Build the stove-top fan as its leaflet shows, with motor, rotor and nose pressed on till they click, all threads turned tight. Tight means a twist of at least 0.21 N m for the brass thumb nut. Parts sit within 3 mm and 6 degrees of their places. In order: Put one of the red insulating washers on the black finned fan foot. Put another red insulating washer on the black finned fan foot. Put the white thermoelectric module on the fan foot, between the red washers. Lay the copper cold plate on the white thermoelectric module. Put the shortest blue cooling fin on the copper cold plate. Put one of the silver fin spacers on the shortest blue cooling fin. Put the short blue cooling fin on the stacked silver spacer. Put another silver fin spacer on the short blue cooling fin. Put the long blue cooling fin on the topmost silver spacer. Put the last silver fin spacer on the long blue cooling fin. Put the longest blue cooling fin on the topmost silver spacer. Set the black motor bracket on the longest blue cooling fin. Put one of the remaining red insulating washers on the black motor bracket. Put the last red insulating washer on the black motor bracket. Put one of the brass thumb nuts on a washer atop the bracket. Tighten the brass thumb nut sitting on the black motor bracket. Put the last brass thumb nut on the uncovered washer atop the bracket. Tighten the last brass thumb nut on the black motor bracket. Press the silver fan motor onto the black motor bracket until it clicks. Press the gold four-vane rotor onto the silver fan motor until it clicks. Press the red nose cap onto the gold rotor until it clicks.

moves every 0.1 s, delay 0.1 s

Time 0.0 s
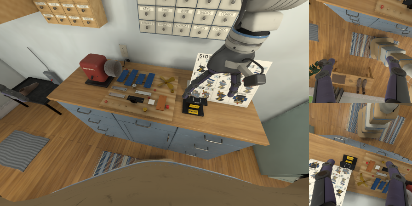C554 R543565303500600500400500496126t500426646i500574647e593486279 L375567299500600500600500504126t500575646i500426647e427489282 E498554

R501501498 L501501498
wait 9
B500500498
B499502493
L501500499 B498504487
B497505480
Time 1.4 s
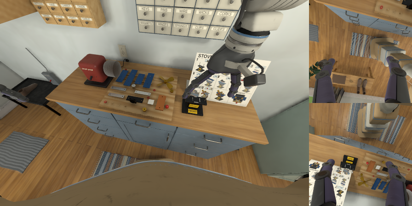C554 R542565303500600500400500496126t500426646i500574647e593486280 L375567299500600500600500504126t500575646i500426647e427489281 E498554

B496507473
B495509467
R500501499 B494511461
B494512456
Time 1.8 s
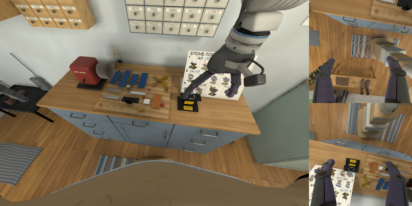C554 R542565303500600500400500496126t500426646i500574647e593486281 L375567299500600500600500504126t500575646i500426647e427489281 E498554

B493513449
B492515444
B492516439
B492517435
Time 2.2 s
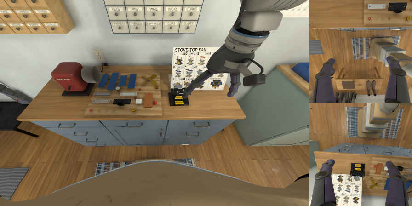C554 R542565303500600500400500496126t500426646i500574647e592486282 L375567299500600500600500504126t500575646i500426647e427489280 E498554

B491519431
B490520427
B490520424
B489521421
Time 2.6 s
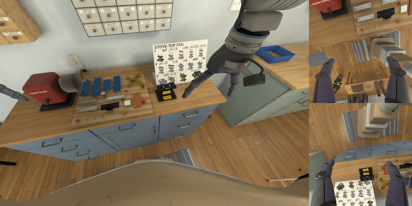C554 R542565303500600500400500496126t500426646i500574647e592486283 L375567299500600500600500504126t500575646i500426647e427489280 E498554

B489522420
B489522417
B489523414
B489523416
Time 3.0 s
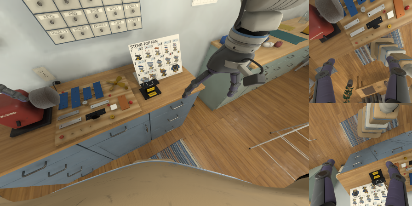C554 R542565303500600500400500496126t500426646i500574647e592486283 L375567299500600500600500504126t500575646i500426647e427489280 E498554

B489523417
B489523415
B489522417
B489522417
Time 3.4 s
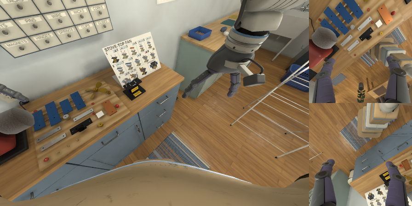C554 R542565303500600500400500496126t500426646i500574647e593486280 L375567299500600500600500504126t500575646i500426647e427489282 E498554

B490521422
B490521425
B490520428
B491519430
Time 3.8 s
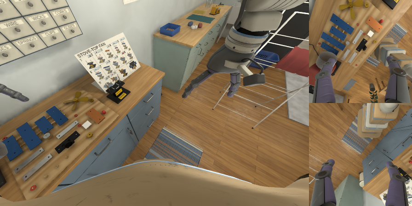C554 R542565303500600500400500496126t500426646i500574647e592486283 L375567300500600500600500504126t500575646i500426647e427489280 E498554

B491518435
B492516440
B493515444
B493514449
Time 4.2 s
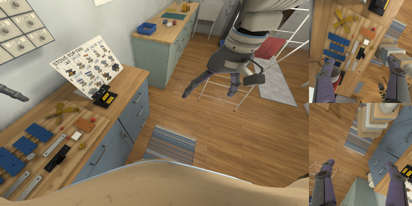C554 R542565303500600500400500496126t500426646i500574647e592486282 L375567300500600500600500504126t500575646i500426647e427489281 E498554

B493512456
B494510461
B496508467
B497507474
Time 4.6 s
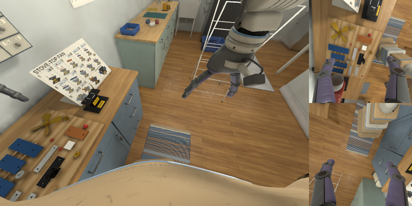C554 R542565303500600500400500496126t500426646i500574647e593486281 L375567299500600500600500504126t500575646i500426647e427489281 E498554

B497505481
B498503487
hold
hold
